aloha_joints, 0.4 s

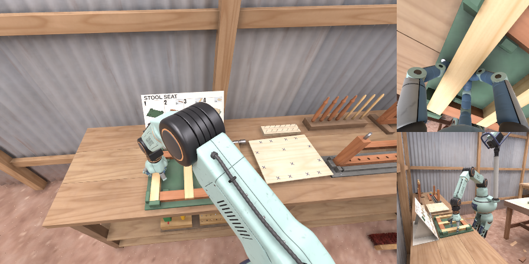R joints -36 57 81 -2 36 127, 465 356 805, 0 4 -100, 0 -100 -4, 29, tips 0 -35 146, 7 14 139, -7 14 139. Torso joints 313. Base. Head -5 48. Camera 48 203 1563, 67 -6 -74, -9 -100 0
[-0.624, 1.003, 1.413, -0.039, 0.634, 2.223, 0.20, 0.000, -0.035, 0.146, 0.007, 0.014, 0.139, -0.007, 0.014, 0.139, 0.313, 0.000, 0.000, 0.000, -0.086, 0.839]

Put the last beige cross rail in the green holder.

[-0.626, 1.002, 1.411, -0.042, 0.637, 2.228, 0.29, 0.000, -0.036, 0.145, 0.027, 0.019, 0.145, -0.028, 0.019, 0.145, 0.313, 0.000, 0.000, 0.000, -0.086, 0.839]
